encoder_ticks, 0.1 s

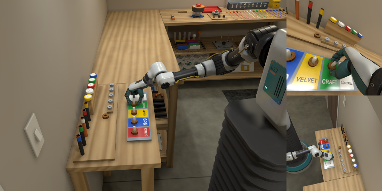R joints -10 50 98 30 -45 40, 440 -498 28, 14 9 -99, 91 -39 10, 29, tips 14 25 125, 24 68 126, 7 68 126, -9 41 61, -21 40 55. Torso joints 409. Base. Camera 544 519 784, -12 -81 -57, -99 17 -3
1934,2618,3160,2384,1539,2508,29,14,25,125,24,68,126,7,68,126,-9,41,61,-21,40,55,409,0,0,2048

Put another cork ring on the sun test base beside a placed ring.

1926,2645,3183,2396,1531,2527,41,15,17,125,23,73,126,7,72,126,-10,40,64,-21,39,58,409,0,0,2048
